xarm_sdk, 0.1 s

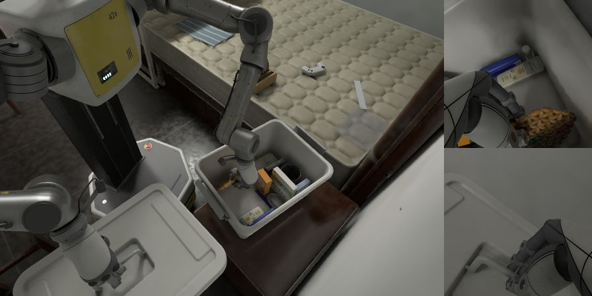R 413 -457 349, 0 0 -100, 89 -45 0, 3, tips 17 40 134, 26 58 136, 7 59 135, -11 47 60. L 535 -7 131, -49 19 -85, -79 30 53, 3, tips 17 -39 134, 25 -59 135, 7 -59 135, -11 -44 63. Base. Camera 689 -494 993, -24 56 -79, 91 41 1
right.set_servo_cartesian([412.9, -457.3, 349.3, 180.0, 0.1, 63.0])
right.set_gripper_position(25)
right.move_thumb(16.7, 39.6, 134.2)
right.move_index(25.8, 58.1, 135.5)
right.move_middle(7.1, 59.5, 134.9)
right.move_ring(-10.7, 46.9, 60.3)
left.set_servo_cartesian([535.1, -6.9, 130.8, 148.2, 0.0, -110.8])
left.set_gripper_position(28)
left.move_thumb(16.6, -39.0, 134.1)
left.move_index(25.4, -58.7, 134.9)
left.move_middle(7.2, -58.6, 135.1)
left.move_ring(-11.2, -44.3, 62.9)
base.move(0.0, 0.0, 0.0)

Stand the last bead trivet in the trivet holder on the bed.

right.set_servo_cartesian([412.7, -457.4, 350.3, 180.0, 0.0, 63.0])
right.set_gripper_position(0)
right.move_thumb(11.7, 58.6, 127.2)
right.move_index(23.3, 47.5, 131.3)
right.move_middle(6.2, 52.7, 131.7)
right.move_ring(-10.7, 47.0, 60.3)
left.set_servo_cartesian([543.1, -8.5, 181.3, 154.5, 0.2, -105.8])
left.set_gripper_position(0)
left.move_thumb(18.4, -56.1, 128.1)
left.move_index(24.0, -51.7, 132.3)
left.move_middle(6.4, -50.8, 131.3)
left.move_ring(-11.1, -45.2, 60.9)
base.move(0.1, 0.0, 0.0)
